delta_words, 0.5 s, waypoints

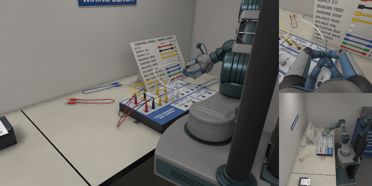R 258 378 1134, -75 57 33, 65 56 51, 3, tips 0 -14 155, 13 0 155, 0 8 152, -9 0 153. Base. Camera 1317, 0 41 91, 100 0 0

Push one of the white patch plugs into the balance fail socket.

R left 1 down 24 away 1 tipaway 0 close 3t500508496i485500491m500490494r510500494 B500500500
